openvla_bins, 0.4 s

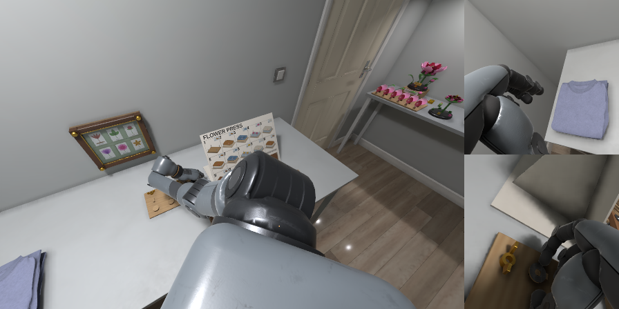R -200 152 925, 1 71 70, 96 -21 20, 17, tips 17 23 107, 26 70 109, 6 44 75, -13 40 67. L -475 193 80, 0 71 70, 94 24 -25, 96, tips 17 13 122, 29 -106 123, 6 -107 125, -18 -107 121. Base. Head -70 45. Camera 772, 0 -71 -70

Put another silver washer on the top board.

134 127 130 128 128 128 47 128 128 128 128 128 128 128 128 128 128 128 128 128 128 128 128 128 128 255 128 128 128 128 128 128 128 128 128 128 128 128 128 128 128 128 128
